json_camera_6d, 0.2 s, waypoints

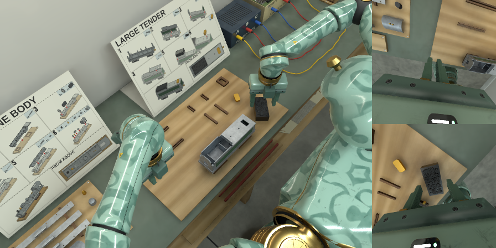R 259 -73 1098, 5 56 83, 100 -3 -4, 62. L -79 137 840, 5 55 83, 70 -62 36, 10. Base. Camera 948, -4 -55 -83
{"right": {"position": [0.259, -0.073, 1.098], "rotation": [-0.006, -0.830, 0.558, 0.999, -0.031, -0.036], "gripper": 0.062}, "left": {"position": [-0.079, 0.137, 0.840], "rotation": [-0.711, -0.567, 0.416, 0.701, -0.615, 0.360], "gripper": 0.010}, "base": [0.000, 0.000, 0.000]}

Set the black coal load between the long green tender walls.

{"right": {"position": [0.259, -0.073, 1.098], "rotation": [-0.010, -0.829, 0.559, 0.999, -0.033, -0.032], "gripper": 0.062}, "left": {"position": [-0.095, 0.146, 0.832], "rotation": [-0.711, -0.565, 0.418, 0.701, -0.611, 0.367], "gripper": 0.010}, "base": [0.000, 0.000, 0.001]}
